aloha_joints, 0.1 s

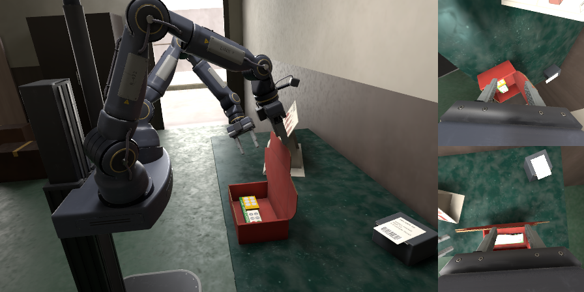R joints -39 32 -28 92 -13 45 21, 549 -113 326, 34 0 -94, 0 -100 0, 60. L joints 16 36 5 107 34 30 22, 498 160 182, 26 -58 -78, 84 -26 47, 59. Torso joints 572. Base. Camera 301 -892 622, 6 93 -37, 99 -9 -6
[0.282, 0.635, 0.086, 1.864, 0.590, 0.515, 0.380, 0.53, -0.683, 0.559, -0.496, 1.601, -0.231, 0.791, 0.369, 0.55, 0.572, 0.000, 0.000, 0.000]

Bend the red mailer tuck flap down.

[0.351, 0.659, 0.131, 1.857, 0.747, 0.485, 0.455, 0.53, -0.683, 0.559, -0.495, 1.601, -0.231, 0.791, 0.369, 0.55, 0.572, 0.000, 0.000, 0.000]
